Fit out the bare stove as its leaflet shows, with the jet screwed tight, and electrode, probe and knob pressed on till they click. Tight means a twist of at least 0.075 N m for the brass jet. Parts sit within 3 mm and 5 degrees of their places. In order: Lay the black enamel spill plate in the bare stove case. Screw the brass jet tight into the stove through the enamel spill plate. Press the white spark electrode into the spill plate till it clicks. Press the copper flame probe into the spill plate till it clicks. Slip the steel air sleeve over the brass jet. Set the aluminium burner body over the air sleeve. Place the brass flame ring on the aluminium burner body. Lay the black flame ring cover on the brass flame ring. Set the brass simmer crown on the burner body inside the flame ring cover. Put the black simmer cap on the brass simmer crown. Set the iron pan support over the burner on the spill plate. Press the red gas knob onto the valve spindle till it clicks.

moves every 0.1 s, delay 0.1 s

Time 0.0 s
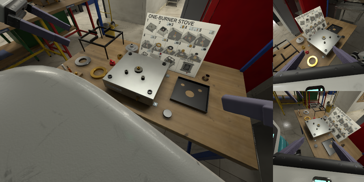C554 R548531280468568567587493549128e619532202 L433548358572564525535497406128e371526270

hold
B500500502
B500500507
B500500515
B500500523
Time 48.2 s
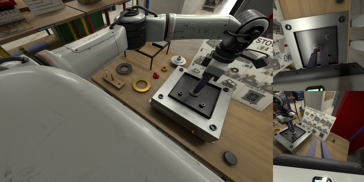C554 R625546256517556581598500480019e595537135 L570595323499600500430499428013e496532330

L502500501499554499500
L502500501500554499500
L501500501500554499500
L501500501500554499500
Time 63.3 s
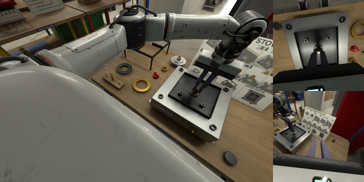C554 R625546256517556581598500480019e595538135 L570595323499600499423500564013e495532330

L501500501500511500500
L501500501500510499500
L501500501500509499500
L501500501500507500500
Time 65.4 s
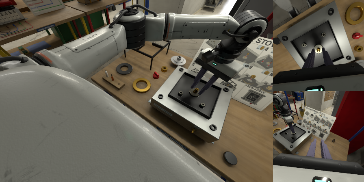C554 R625546256517556581598500480019e595538135 L570595323500600499446501584031e495532330

L489476503498492498500
L478483506495484497500
L468493509493478496500
L463501510491474495500
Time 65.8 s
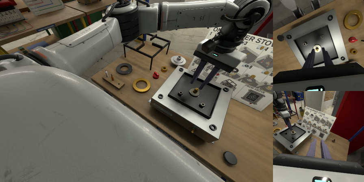C554 R625546256517556581598500480019e595538135 L565586325503600496437505577035e489528334

L461504510491472495500
L461504511491472495500
L462504511491472495500
L462505512490472495500
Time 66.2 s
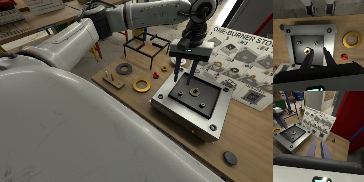C554 R625546256516556581598500480019e595538135 L549587329515598487412519545042e465533344

L462505512491473495500
L461504512491473495500
L461504512491472495500
L461504513491472495500
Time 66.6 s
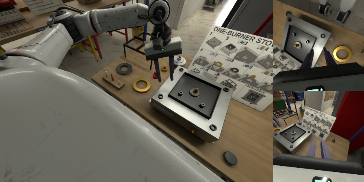C554 R625546256516556581598500480019e595538135 L532589335529594484405530502042e438537344

L462504514491473495500
L462504514491473495500
L462504514491472495500
L462504514491472495500
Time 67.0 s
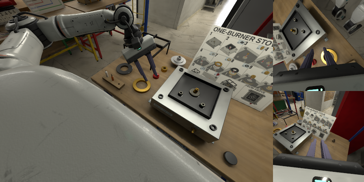C554 R625546256516556581598500480019e595538135 L515591341543589487416534459042e413538336

L462504514491472495500
L462504515491472495500
L462504515491473495500
L461504515492473494500
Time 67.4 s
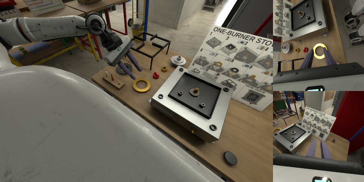C554 R625546256516556581598500480019e595538135 L499593347554584496444532423042e393532322

L460504515492472494500
L459504515491472495500e478486463
L459504516491472495500
L459504516492472495500
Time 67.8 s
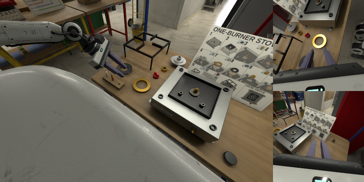C554 R625546256517556581598500480019e595538135 L481594354560580509484524404042e381525305

L458505515492473495500
L459505515492473495500
L460505515492473495500
L463504514492475496500
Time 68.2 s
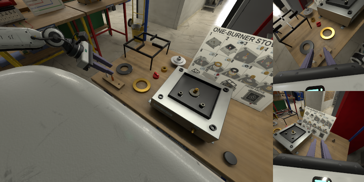C554 R625547256517556581598500480019e595538135 L463596361559577525526511404042e376519292

L470503511494481497500
L479502508496487498500
L490502504498493499500
L497501501
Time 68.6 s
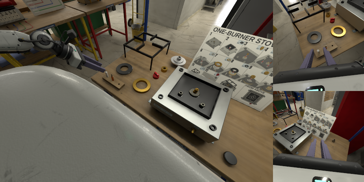C554 R625547256517556581598500480019e595538135 L450598366554577534554500416042e375516286

L500500500500500500500
hold
hold
hold
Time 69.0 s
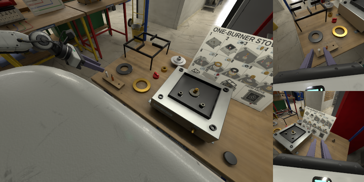C554 R625547256517556581598500480019e595538135 L450598366554577535555499417042e375516286

hold
L503508501
L506516502
L508521503
L509522503e504506517
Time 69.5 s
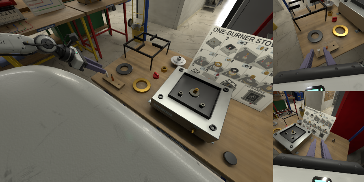C554 R625547256517556581598500480019e595538135 L451602367554577535555499417042e375516288

L508522504e504508517
L507521504e505508517
L506519504
L505515503
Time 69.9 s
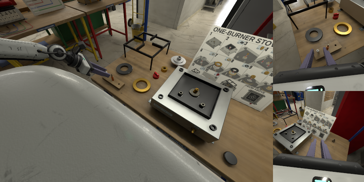C554 R625546256517556581598500480019e595538135 L455612369554577535555499417042e377519296

L503508502
hold
hold
L499500500500500500460
L500500500500500500460
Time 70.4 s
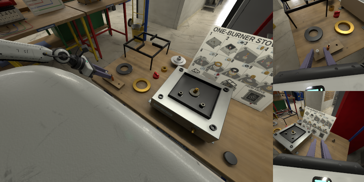C554 R625546256517556581598500480019e595538135 L456615369554577535555499417042e379520299

L500500500500500500460
hold
L500500500500500500460
hold
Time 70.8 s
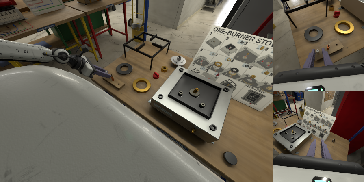C554 R625546256517556581598500480019e595538135 L456615369554577535555499416019e379520299

hold
hold
hold
hold
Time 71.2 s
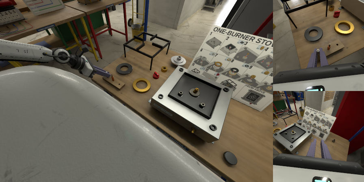C554 R625546256517556581598500480019e595538135 L456615369554577535555499417012e379520299

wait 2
L500488500
L503477499
L515475493500503500500
L529479486500506500500
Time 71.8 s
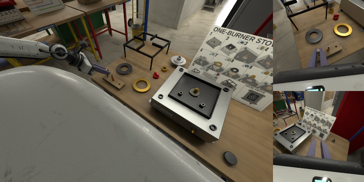C554 R625546256517556581598500480019e595538135 L457609369554577535555499416012e378519297

L541484481500507500500
L547487478500508500500e507506516
Re499497499 L549488477500509499500e507513518
L549488477500509499500
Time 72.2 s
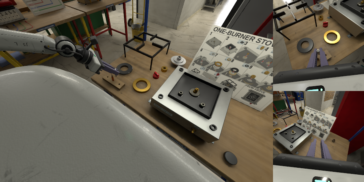C554 R625546256517556581598500480019e595538135 L475602360557577529545500411012e380518301

L549489477500509499500
L549489477499509499500
L548488477499509499500
L548488477500509500500
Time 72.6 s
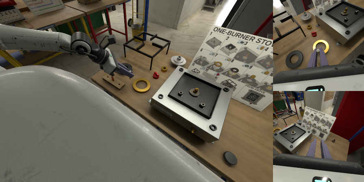C554 R625546256517556581598500480019e595537135 L496597350561576520533499405012e385525311

L548488477501509500500
L548489477500509500500
L548489477500509499500
L548488477500509499500
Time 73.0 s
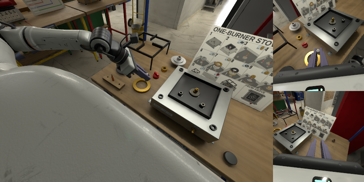C554 R625546256517556581598500480019e595537135 L517592340563577512520499402012e397536325

L548488477500508499500e548518528
L548488478500508500500e551513526
L547489477500509500500e553511521
L546490477500509500500e553508517
